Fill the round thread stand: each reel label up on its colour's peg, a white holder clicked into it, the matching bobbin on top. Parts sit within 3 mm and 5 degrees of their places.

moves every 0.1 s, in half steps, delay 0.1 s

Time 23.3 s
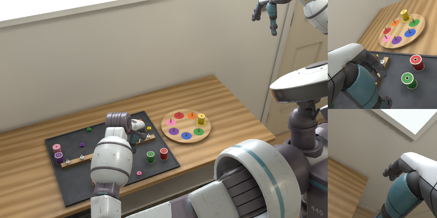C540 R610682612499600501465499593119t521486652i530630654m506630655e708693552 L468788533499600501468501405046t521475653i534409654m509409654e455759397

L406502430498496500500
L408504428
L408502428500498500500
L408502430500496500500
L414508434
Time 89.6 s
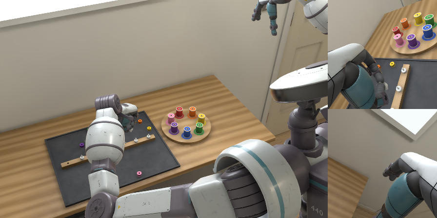C540 R610682612500600501465499594119t521486652i530630654m506630655e707693552 L469784561502600504458504409000t524452632i528431634m509445579e458757429

L608492548502506500500
L608492548502506500500
L606494548502506498500
L606494548502506498500
L606496548
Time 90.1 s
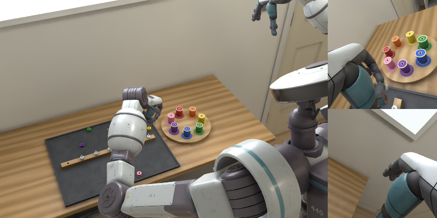C540 R610682612500600501465499594119t521486652i530630654m506630655e707693552 L497782573502600505454505412000t524452632i528431634m509445579e467760443

L608498548502506500500
L608498546502506500500
L608500546502506500500
L606500548502506500500
L608502548502506500500
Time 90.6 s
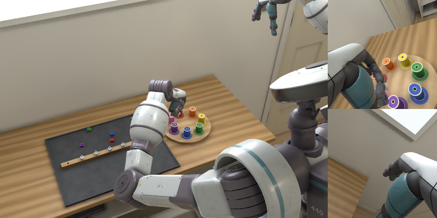C540 R610682612500600501465499594119t521486652i530630654m506630655e707693552 L524781585503600505449506414000t524452632i528431634m509445579e479762459

L604504548502506498500
L596518542502506498500e552502548
L580534536502504500500e546506536
L550544522502504500500
L520544508502506500500
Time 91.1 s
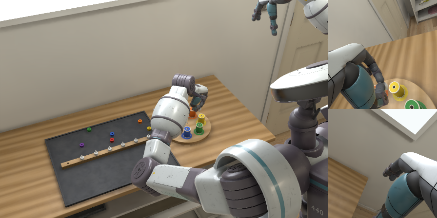C540 R610682613500600501465499594119t521486652i530630654m506630655e708692552 L547785595504600506446507416000t524452632i528431634m509445579e490763470

L502528500
hold
hold
hold
L496504500
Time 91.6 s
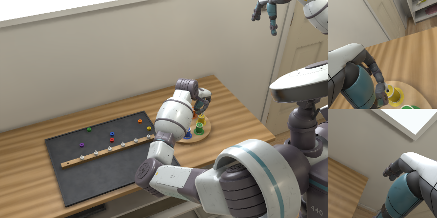C540 R610682612500600501465499593119t521486652i530630654m506630655e707693552 L550791596504600507443507418000t524452632i528431634m509445579e493765470

L494506500
L494508502
L498506502
L500506502
L500506502t502495498i500505498
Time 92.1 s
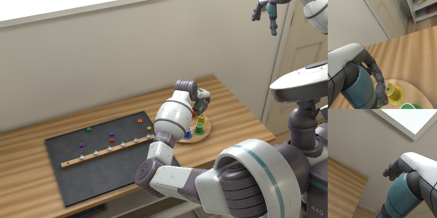C540 R610682612500600501465499593119t521486652i530630654m506630655e708693552 L549792597504600506444507418000t524452632i528431634m509445579e493765469

L500508504
L500508504
L500510500
L500510498
L500508498
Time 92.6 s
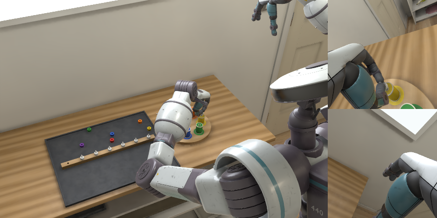C540 R610682612500600501465499593119t521486652i530630654m506630655e708693552 L549794597504600507444508418000t525452632i528432634m509445579e493766469

hold
hold
hold
L500512500
L500518500
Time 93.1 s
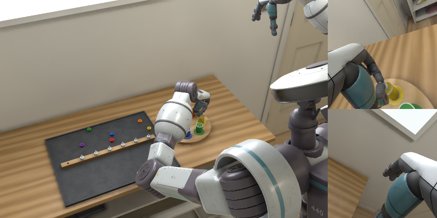C540 R610682612500600501465499593119t521486652i530630654m506630655e708693552 L549794597504600507444508418000t525452632i528432634m509445579e494766469

L500522498
L498522500
L498526500
L498530500
L498530500t500495499
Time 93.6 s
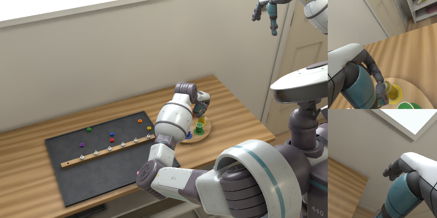C540 R610682612500600501465499593119t521486652i530630654m506630655e708693552 L549796597504600507443508418000t525452631i528431634m509445579e494767469

L500526500
hold
hold
L500518500
L500508500
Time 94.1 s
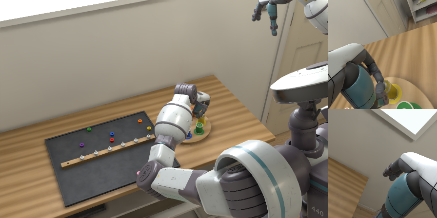C540 R610682612500600501465499593119t521486652i530630654m506630655e708693552 L549797597504600507444508418000t525452631i528431633m509445579e494767469

L500500500
L500492500
L500492500
hold
L500498498
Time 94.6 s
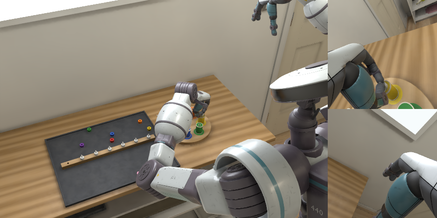C540 R610682612500600501465499594119t521486652i530630654m506630655e708693552 L549796597504600507444507418000t524452632i527432634m509445579e494766469

hold
hold
L500504500
L500508500i501504498
Lt500498499i500501499
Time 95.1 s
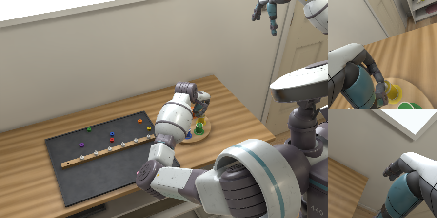C540 R610682612500600501465499593119t521486652i530630654m506630655e708693552 L549796597504600507444507418000t524452632i527432634m509445579e494767469

Lt500501500i500499500
hold
Lt500501500
Lt500501500i500499500
Lt500502500
Li499498500
L500498500i500499500
L500480500500498500500
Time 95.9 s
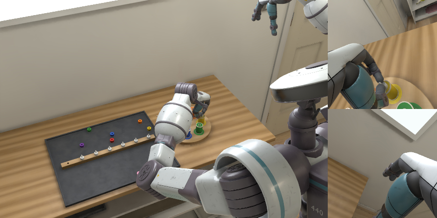C540 R610682612500600501465499593119t521486652i530630654m506630655e708693552 L549796597504600507444507418000t524455633i527429635m509445579e494767469

L494460498498496500500m500501504
L466450486498494500500i500499500m500500507
L434458470t500501501m500500507
L408476458498496500500m500500508
L396490454498494500500m500500507
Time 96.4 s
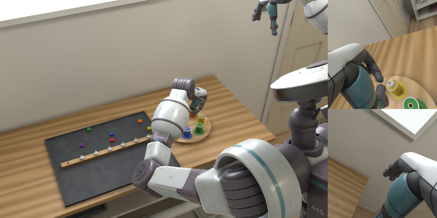C540 R611682613499600501465499593119t521486652i530630654m506630655e708693552 L540787593503600506446507416000t524456633i527428635m509445586e486764464

L394500452498494500500m500500505
L394502452498496500500m500500503
L394500454498496500500i499500501
L392502454498494500500e448486442
L394506452498494502500
